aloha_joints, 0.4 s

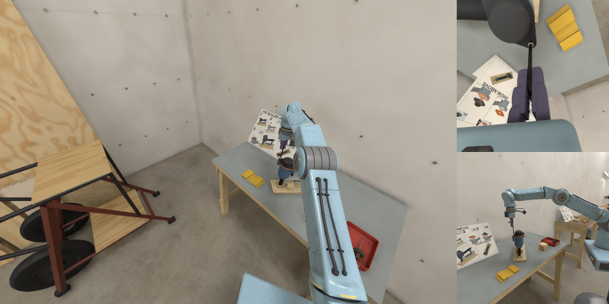R joints -15 58 -3 37 -30 104 -56, 728 166 1094, -1 0 -100, -59 81 0, 4. Torso joints 584. Camera 20 214 1583, 73 27 -63, 34 -94 0
[-0.260, 1.015, -0.057, 0.646, -0.519, 1.807, -0.970, 0.06, 0.584]

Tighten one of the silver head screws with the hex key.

[-0.213, 0.984, 0.097, 0.714, -0.618, 1.751, -1.745, 0.00, 0.584]
